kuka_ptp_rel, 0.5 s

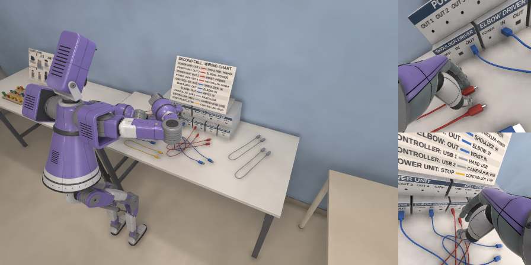R joints 93 72 -79 127 42 -86 97, 469 -305 192, 8 6 -100, 78 -62 2, 25, tips 15 26 125, 24 67 125, 7 67 125, -10 40 66. L joints 72 4 -84 84 13 -78 89, 485 -117 16, 3 -11 -99, -100 -7 -2, 22, tips 15 -28 124, 24 -66 125, 7 -66 125, -10 -40 66. Torso joints 466. Base. Camera -440 -948 1113, 64 34 -69, 44 -90 -3

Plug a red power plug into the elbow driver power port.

R: GRIP(25.6)
L: PTP_REL {A1 -0.08, A2 -0.06, A3 -0.05, A4 -0.18, A5 -0.09, A6 0.13, A7 0.03}
L: GRIP(6.7)
L: SET_thumb({thumb_x 0.0, thumb_y -5.4, thumb_z 0.0})
L: SET_index({index_x 0.0, index_y 8.1, index_z 0.1})
L: SET_middle({middle_x 0.0, middle_y 6.8, middle_z -0.1})
